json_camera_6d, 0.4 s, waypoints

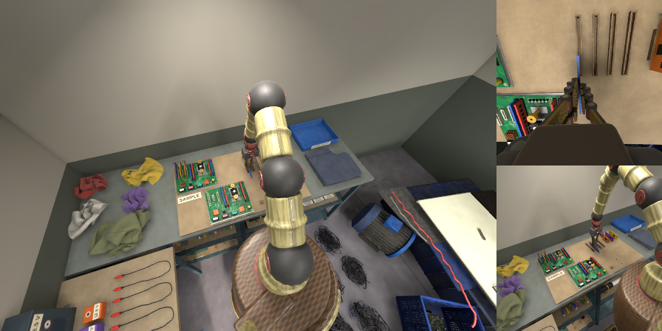R 4 11 1170, -5 59 80, 95 -22 22, 4. Base. Camera 1045, 0 -59 -81
{"arm": {"position": [0.004, 0.011, 1.170], "rotation": [-0.305, -0.776, 0.552, 0.951, -0.218, 0.220], "gripper": 0.004}, "base": [0.000, 0.000, 0.000]}

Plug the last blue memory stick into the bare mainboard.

{"arm": {"position": [-0.008, 0.083, 1.115], "rotation": [-0.304, -0.773, 0.556, 0.947, -0.180, 0.268], "gripper": 0.000}, "base": [0.000, 0.000, 0.000]}
